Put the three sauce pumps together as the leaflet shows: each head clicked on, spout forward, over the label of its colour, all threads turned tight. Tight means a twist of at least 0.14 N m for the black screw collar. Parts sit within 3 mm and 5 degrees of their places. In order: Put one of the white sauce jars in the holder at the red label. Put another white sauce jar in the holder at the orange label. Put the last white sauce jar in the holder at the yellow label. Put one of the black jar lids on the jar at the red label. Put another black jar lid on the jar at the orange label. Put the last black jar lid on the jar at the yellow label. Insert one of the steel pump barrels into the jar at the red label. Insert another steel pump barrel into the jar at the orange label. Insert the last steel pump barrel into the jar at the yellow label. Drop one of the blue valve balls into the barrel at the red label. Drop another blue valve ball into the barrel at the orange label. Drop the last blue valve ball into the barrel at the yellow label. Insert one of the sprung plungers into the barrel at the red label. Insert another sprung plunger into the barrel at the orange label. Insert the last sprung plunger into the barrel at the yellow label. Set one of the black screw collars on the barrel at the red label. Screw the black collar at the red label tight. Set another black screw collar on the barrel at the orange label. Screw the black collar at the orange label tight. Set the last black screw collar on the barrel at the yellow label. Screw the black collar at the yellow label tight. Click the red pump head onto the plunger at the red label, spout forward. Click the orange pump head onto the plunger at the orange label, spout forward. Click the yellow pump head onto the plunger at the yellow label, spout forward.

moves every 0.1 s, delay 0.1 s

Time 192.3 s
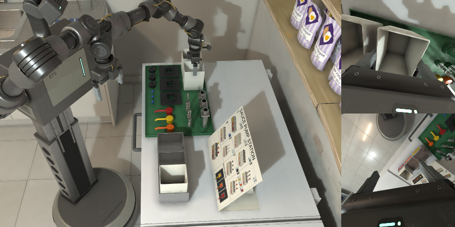C548 R440728482500600500558500581110e407647429 L535828634500600500505500400102e485721631

L483473481
L470476469
L463482461
L462487458
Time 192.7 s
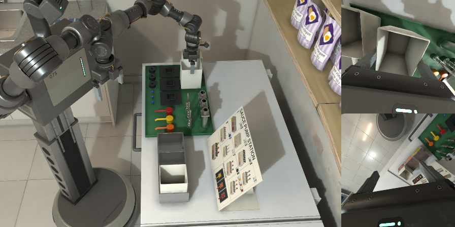C548 R440728483500600500558500581110e407647429 L529819627500600501505501400102e477719638

L462490457
L462492457
L464492456e495503502
L468492452
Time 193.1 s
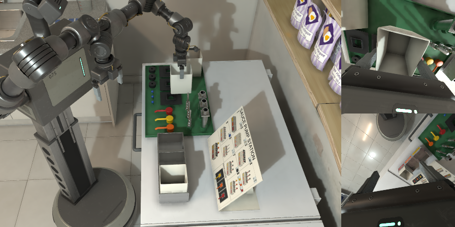C548 R440728482500600500558500581110e407647429 L513814610501600501505501400102e470718642

L473491449
L477492447
L484492444
L490492443
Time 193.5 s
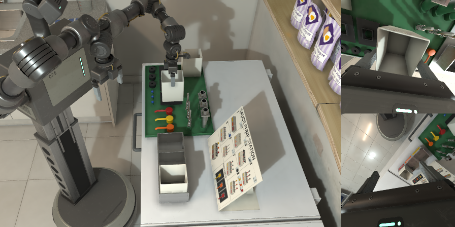C548 R440728483500600500558500581110e407647429 L501811590501600500505500400102e476718639

L495491442
L498491443
L500491443e544493449
L500491444e539492447
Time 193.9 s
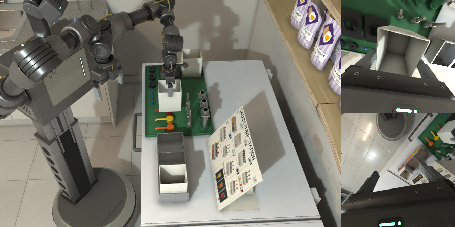C548 R440728482500600500558500581110e407647429 L499808567500600501505500400102e494717622

Re500500501 L500491443e536487441
L500492442e532484438
L501492443e526486439
L501494443e520492440
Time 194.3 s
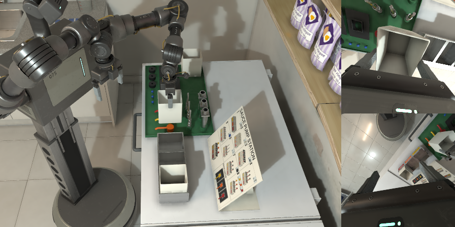C548 R440728482500600500558500581110e407647429 L499804543500600500505500400102e509712598

L500497443e515496440
L500498443e511497441
L500497443e507497443
L500499444e503500445
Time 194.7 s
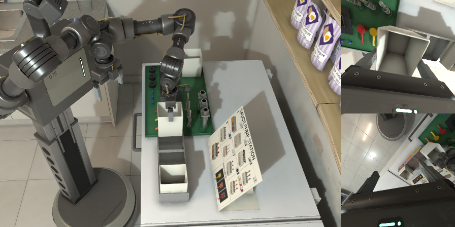C548 R440728482500600500558500581110e407647429 L499803522500600501505501400102e516710572

L500500443e500500446
L501500443e496500446
L501500442e493501446
L500501445e490495448
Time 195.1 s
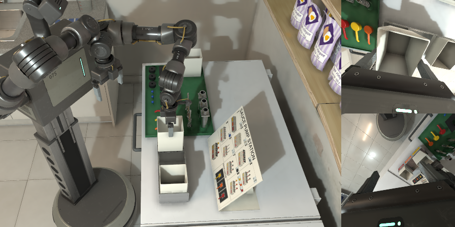C548 R440728482500600500558500581110e407647429 L499803496500600501505501400102e515710548

L500502454e489492456
L501501466e491495469
L500500482e494498483
hold
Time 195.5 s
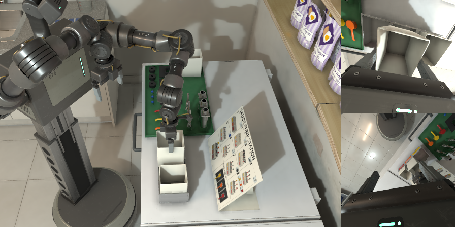C548 R440728482500600500558500581110e407647429 L499804476500600501505501400102e511709530

hold
hold
hold
hold
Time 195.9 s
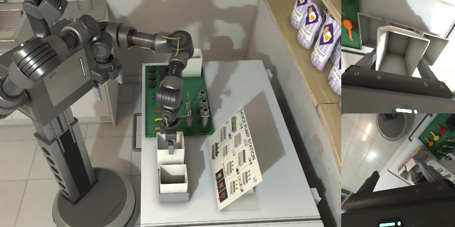C548 R440728483500600500558500581110e407647429 L499804475500600500505500400102e510708528

L502501499
L505503500
L505505500
L504507501
